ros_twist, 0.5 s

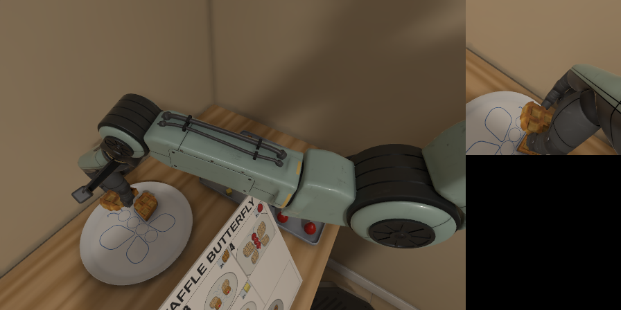R 591 457 149, -3 4 -100, 89 45 -1, 30, tips 20 22 149, 20 89 150, 8 53 78, -13 51 69. Base. Camera 217 390 593, 57 -36 -74, -52 -85 2

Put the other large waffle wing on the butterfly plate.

twist: {linear: {x: 0.025, y: 0.093, z: -0.116}, angular: {x: 0.01, y: -0.01, z: -0.29}}
gripper: {position: 0.015}
thumb: {thumb_x: 0.000, thumb_y: 0.000, thumb_z: 0.000}
index: {index_x: 0.000, index_y: 0.000, index_z: 0.000}
middle: {middle_x: 0.000, middle_y: 0.000, middle_z: 0.000}
ring: {ring_x: 0.000, ring_y: 0.000, ring_z: 0.000}
cmd_vel: {linear: {x: 0.000, y: 0.000}, angular: {z: 0.000}}
